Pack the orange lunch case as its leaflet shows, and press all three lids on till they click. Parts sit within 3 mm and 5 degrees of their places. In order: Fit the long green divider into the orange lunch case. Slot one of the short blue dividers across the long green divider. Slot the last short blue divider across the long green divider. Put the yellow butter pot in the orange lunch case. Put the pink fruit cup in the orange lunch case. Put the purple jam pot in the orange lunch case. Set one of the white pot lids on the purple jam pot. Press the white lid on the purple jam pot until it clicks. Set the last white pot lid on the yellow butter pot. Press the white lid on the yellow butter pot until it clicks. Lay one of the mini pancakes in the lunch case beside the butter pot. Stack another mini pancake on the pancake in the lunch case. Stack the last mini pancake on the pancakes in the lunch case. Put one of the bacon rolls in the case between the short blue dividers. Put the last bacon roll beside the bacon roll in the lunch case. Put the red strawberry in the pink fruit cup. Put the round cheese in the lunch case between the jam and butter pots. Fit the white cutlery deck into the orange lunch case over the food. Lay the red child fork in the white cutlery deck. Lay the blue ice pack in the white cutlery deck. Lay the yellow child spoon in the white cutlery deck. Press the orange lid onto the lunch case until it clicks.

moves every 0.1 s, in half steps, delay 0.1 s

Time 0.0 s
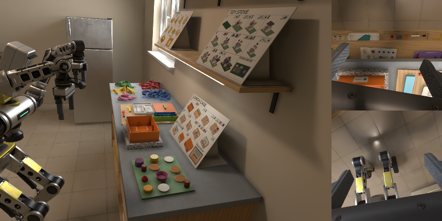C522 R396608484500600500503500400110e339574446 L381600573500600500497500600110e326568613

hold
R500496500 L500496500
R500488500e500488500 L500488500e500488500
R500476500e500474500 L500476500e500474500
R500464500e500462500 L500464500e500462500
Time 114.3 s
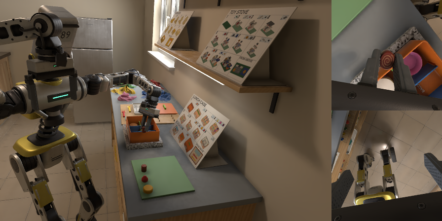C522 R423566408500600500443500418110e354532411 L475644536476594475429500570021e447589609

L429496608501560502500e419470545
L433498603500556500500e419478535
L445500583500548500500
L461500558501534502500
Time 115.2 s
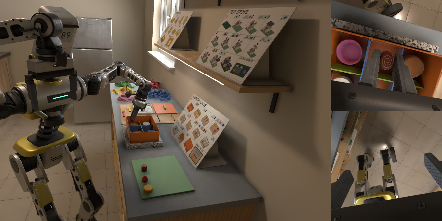C522 R423566408500600500443500418110e354532411 L459644561468594490470500595021e427582618

L501522502
L501540502
L500552500
L500556500
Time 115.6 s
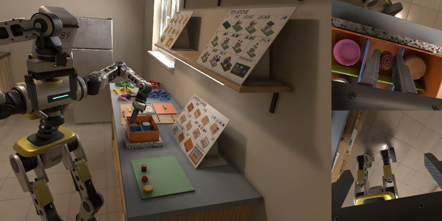C522 R423566408500600500443500418110e354532411 L459650561467594490470500595021e429582618

L500558500
L500556500
L500546500
L500536500
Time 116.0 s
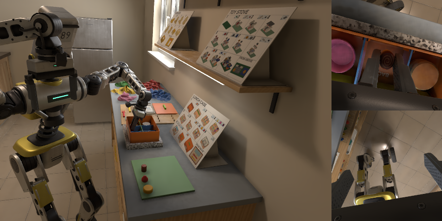C522 R423566408500600500443500418110e354532411 L459662561467594490470500595021e433583616

L500524500
L500516500
hold
L500502500
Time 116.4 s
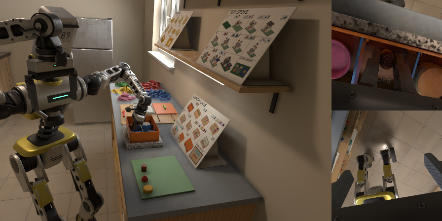C522 R423566408500600500443500418110e354532411 L459667561468594490470500595021e434583616

hold
hold
L500502500500500500512
hold
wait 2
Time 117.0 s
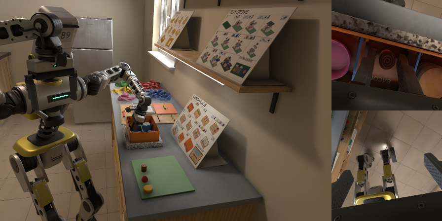C522 R423566408500600500443500418110e354532411 L459667561468594490470500595033e434583616

L500490500
L500464500
L500438500e473498511
L500424500
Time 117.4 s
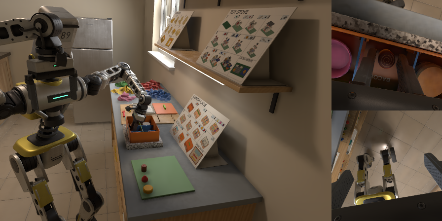C522 R423566408500600500443500418110e354532411 L459662561468594490470500595033e431582617

L502422493500498500500
L508428471500496497500
L517442444501496494500
L527470414504492492500
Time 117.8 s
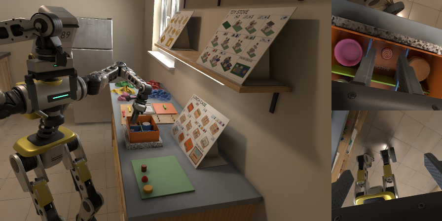C522 R423566408500600500443500418110e354532411 L460646557470595489468500595033e432583617

L535496395504490489507
L536512386504490489500
L534518387506490488500
L534526390505488486500
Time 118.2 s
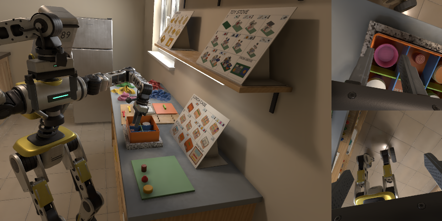C522 R423566408500600500443500418110e354532411 L467645535478597491462499592040e455592604

L537530391503488488500e581536412
L535534392504490489500
L535534392505490486500
L534534390505490486500
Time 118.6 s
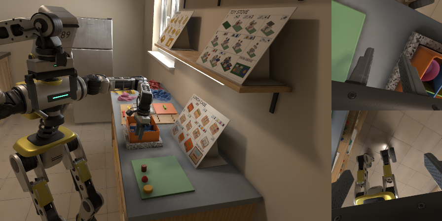C522 R423566408500600500443500418110e354532411 L475652511487599494455499589040e471600582

L535534392506490488500
L535534395506490488500
L532530401506490488500
L527524421505492491500
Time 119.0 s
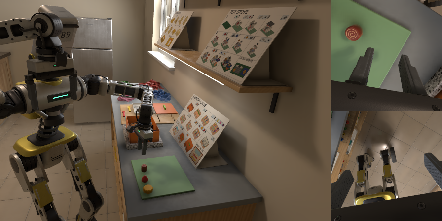C522 R423566408500600500443500418110e354532411 L482659488496600498448500585040e478606558

L520518444502494493500
L510510474
hold
hold
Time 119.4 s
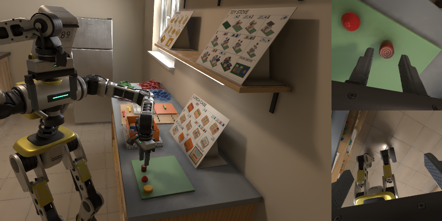C522 R423566408500600500443500418110e354532411 L486662478500600500445500583040e479607549

hold
L501524502
L502546503
L502548503
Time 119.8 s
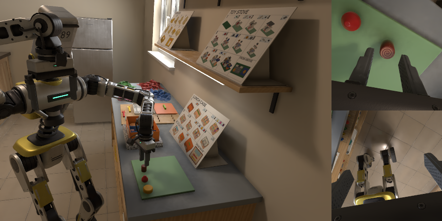C522 R423566408500600500443500418110e354532411 L486665478500600500445500583040e478609550

L500534500
L500518500
L500506500502500499497
L500500500502500499496
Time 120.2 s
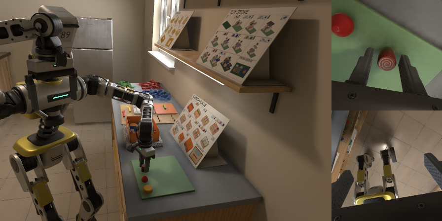C522 R423566408500600500443500418110e354532411 L486671478500600500445500583039e478611549

L500498500500500500500
L500500500498500501497
L500500500
L498500501500500500497
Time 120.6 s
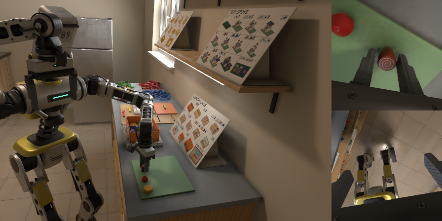C522 R423566408500600500443500418110e354532411 L486671478500600500445500583033e478611550

hold
L500500500500500500497
hold
L500500500500500500497
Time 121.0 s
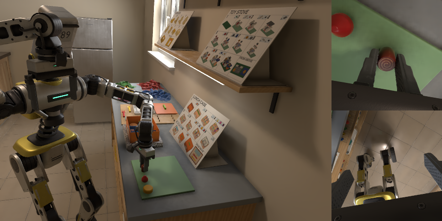C522 R423566408500600500443500418110e354532411 L486671478500600500445500583027e478611550

L500500500
hold
L501494502
L499468508
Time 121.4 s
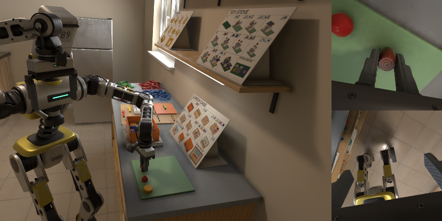C522 R423566408500600500443500418110e354532411 L486671478500600500445500583024e478610550

L496440521500500500497
L487436555500500500496
L481444590500500500509
L477456611500500500497
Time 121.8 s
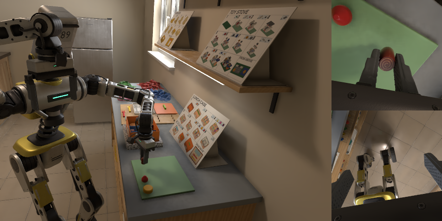C522 R423566408500600500443500418110e354532411 L484660487500600500445500584022e477605562

L475462615
L475464618
L475464618501500502496
L475466618501500502509
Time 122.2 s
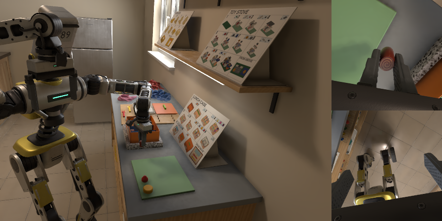C522 R423566408500600500443500418110e354532411 L479651512501600499445501583021e469598587

L475468618
L475476621501500502497
L474484624501500502509
L476492622e375460584
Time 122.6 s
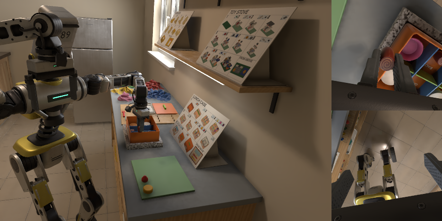C522 R423566408500600500443500418110e354532411 L473645537500600499445501584021e448589609

L477496617
L479500597
L484500573
L492500539
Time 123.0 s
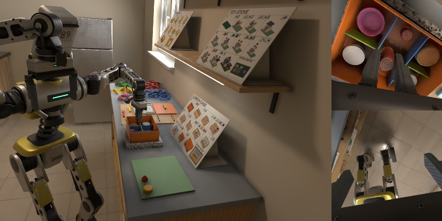C522 R423566408500600500443500418110e354531411 L468644560500600499445501584021e424582619

hold
L501500502
hold
L500502500
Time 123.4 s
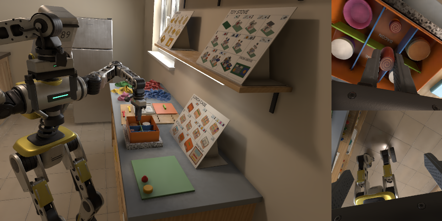C522 R423566408500600500443500418110e354531411 L467644564500600500445500584021e422582619

L501518502
L503536500
L503550500
L500556500
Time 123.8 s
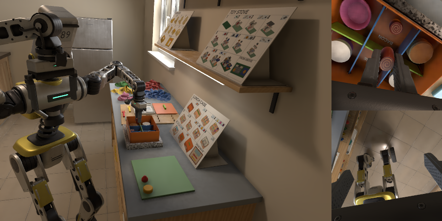C522 R423566408500600500443500418110e354531411 L468651564500600500445500583021e424582619

L500560500e514506499
L500558500
L500548500
L500538500
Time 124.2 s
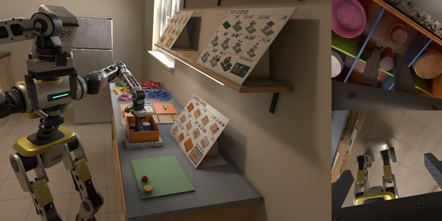C522 R423566408500600500443500418110e354531411 L468663564500600500445500583021e428583618

L500526500
L500518500
L500510500
hold
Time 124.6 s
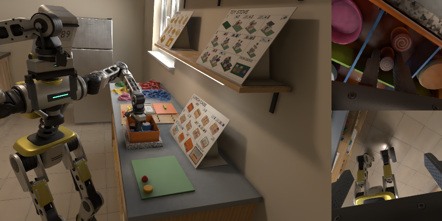C522 R423566408500600500443500418110e354531411 L468668564500600500445500583021e430583617

hold
L498500501500498500512
hold
L500500500500500500500
hold
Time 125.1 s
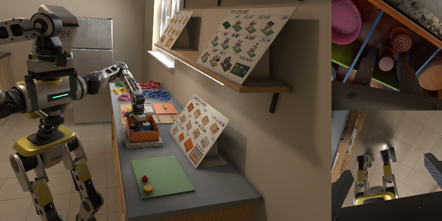C522 R423566408500600500443500418110e354531411 L468668564500600500444500583033e430583617

L502484499
L500454500
L500430500
L500418500e471502508
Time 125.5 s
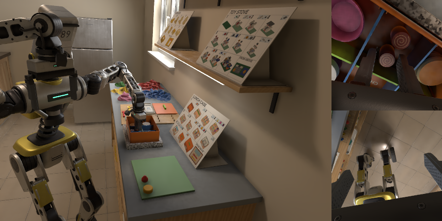C522 R423566408500600500443500418110e354531411 L468661564500600500444500583033e426582618

L503420485
L507430457500496500500
L515454425500494500500
L522484397501492502500
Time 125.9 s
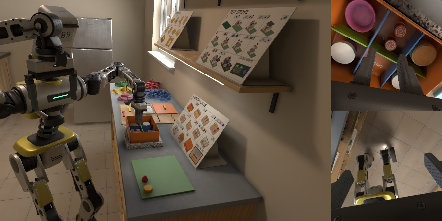C522 R423566408500600500443500418110e354532411 L469645558501600500443500582033e432585617

L523506383501490502507
L522518379500492500500
L522522379499492498500
L524524380499490498500
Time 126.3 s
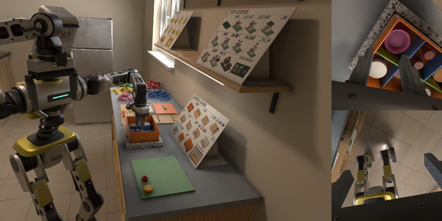C522 R423566408500600500443500418110e354531411 L474647533500600501438499579040e459593600

L524526380498490501500e581534392
L521526380498492501500e567530390
L522524382499492498500e554524387
L522524382499492498500
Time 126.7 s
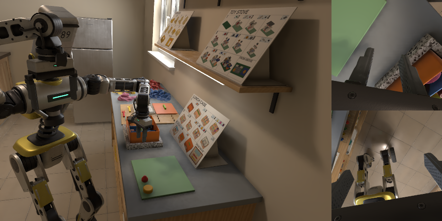C522 R423566408500600500443500418110e354532411 L479652507499600500433499574040e474600575

L524524380499492498500
L524524380499492498500
L524524380499490498500
L523524383499490498500
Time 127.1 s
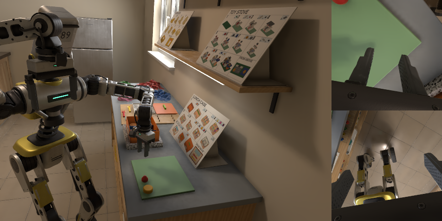C522 R423566408500600500443500418110e354532411 L484657481500600501428499569040e479605549

L520522396497492500500
L517516418497496500500
L512510447499498498500
L507504477
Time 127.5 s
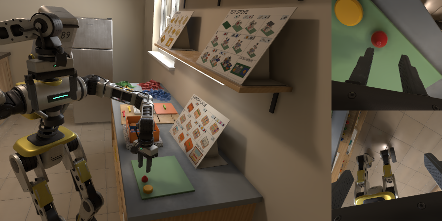C522 R423566408500600500443500418110e354532411 L488662461499600501424499565040e477606531

hold
hold
hold
L501522502500492500500
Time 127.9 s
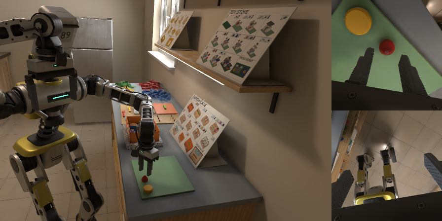C522 R423566408500600500443500418110e354532411 L488662459500600500424500565040e477606530

L502542503500484500500
L501544504
L501530502
L500516500
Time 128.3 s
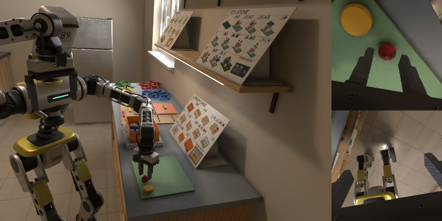C522 R423566408500600500443500418110e354532411 L489669460500600500419500559040e476610531

L499506498500500500497
hold
L500498500500500500497
hold
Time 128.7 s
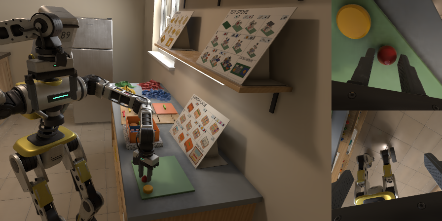C522 R423566408500600500443500418110e354532411 L489671460500600500419500559034e476610530

L500500500500500500497
L500500500
L500500500500500500497
hold
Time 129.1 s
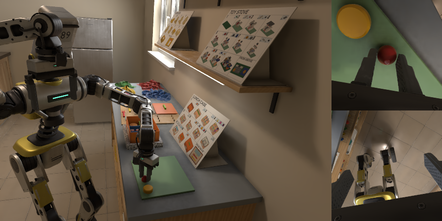C522 R423566408500600500443500418110e354532411 L489670460500600500419500559028e476610530

L500500500500500500497
hold
L500494503
L499468508
L496442521
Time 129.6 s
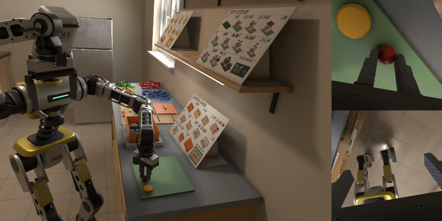C522 R423566408500600500443500418110e354532411 L488669460500600501420500559026e476609531

L486440557
L478454593
L476466612
L474470616
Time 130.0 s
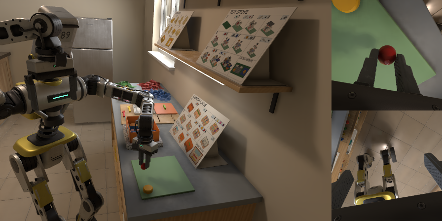C522 R423566408500600500443500418110e354532411 L485658475501600500419500559026e479604550

L471474619
L471476619
L472474620
L472474620
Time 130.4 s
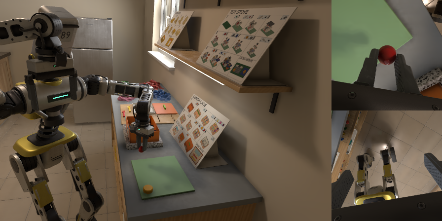C522 R423566408500600500443500418110e354532411 L479652500501600500419501559026e474600575

L472474618
L472476618
L473478619
L473480615
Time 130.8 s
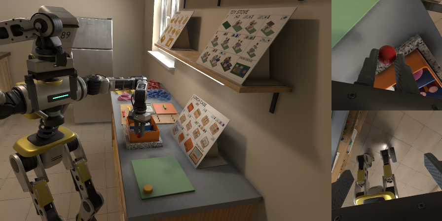C522 R423566408500600500443500418110e354532411 L473646525501600500419501559026e459593600

L477486594
L483494569
L493498536
L499500511
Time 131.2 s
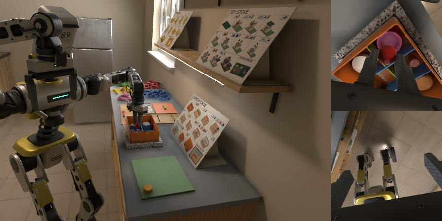C522 R423566408500600500443500418110e354532411 L469643544500600500419500559026e443588612

hold
hold
L501518502
L502536503
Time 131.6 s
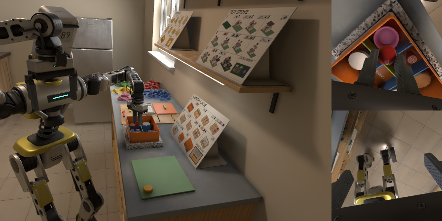C522 R423566408500600500443500418110e354532411 L469644544500600500420500559026e443588611

L501548504
L501554502
L500558500
L499556498
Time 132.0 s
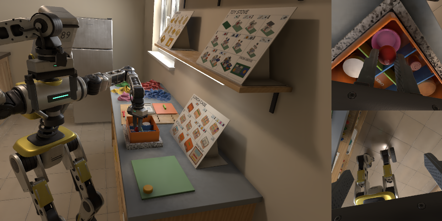C522 R423566408500600500443500418110e354532411 L469655545500600500420500559026e445588611

L499546498
L500534500
L500518500
L500506500
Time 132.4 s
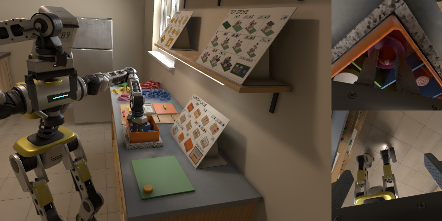C522 R423566408500600500443500418110e354532411 L469664545500600500419500559026e446589610

hold
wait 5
L500498500500500500504
hold
L499482498
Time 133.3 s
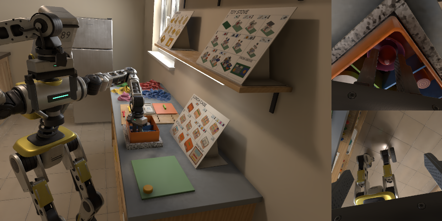C522 R423566408500600500443500418110e354532411 L469664544500600500419500559030e446589610

L500454500
L500428497
L501414492
L509432465500498500500
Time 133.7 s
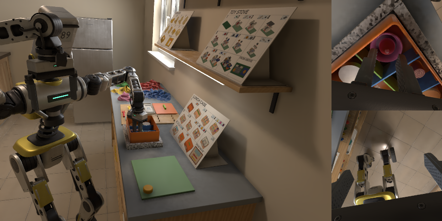C522 R423566408500600500443500418110e354532411 L469653544500600500419500559030e444588611

L518470422500494500500
L528500390500492500526e607540412
L530516378500494500500
L528520377500494500500
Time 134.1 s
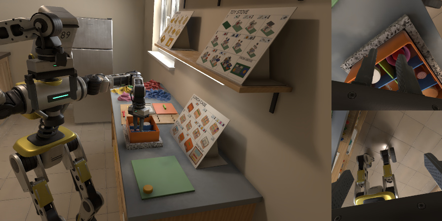C522 R423566408500600500443500418110e354531411 L473647526500600500417500556054e464595594

L528524377500492500500
L528524377500492500500
L528522377499492498500
L530522378499494498500
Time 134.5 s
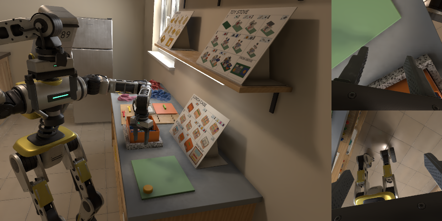C522 R423566408500600500443500418110e354531411 L480652499500600501414499551056e477602568

L530522378497494500500
L531524377497492500500
L531524377499492498500
L530522378499494498500
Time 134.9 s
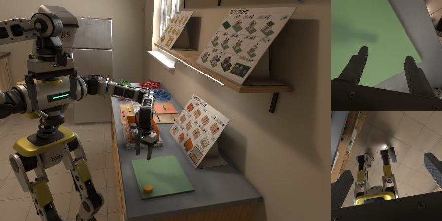C522 R423566408500600500443500418110e354531411 L486656473500600500411499546056e479605541

L530522378499494498500
L529520391499494498500
L524516413499494498500
L517512447
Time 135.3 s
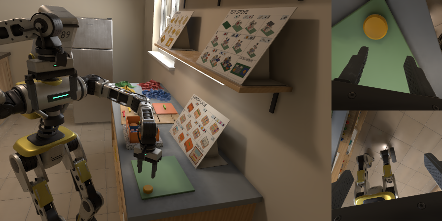C522 R423566408500600500443500418110e354531411 L492661448500600501409499542056e472605515

L508508478
L505502496
hold
hold
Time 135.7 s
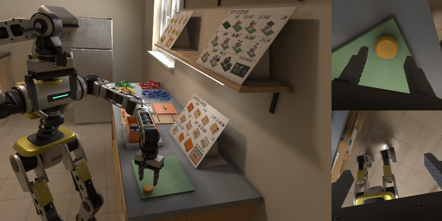C522 R423566408500600500443500418110e354531411 L493662444500600500409500541056e470604511

hold
hold
L503502500
hold
L500502500
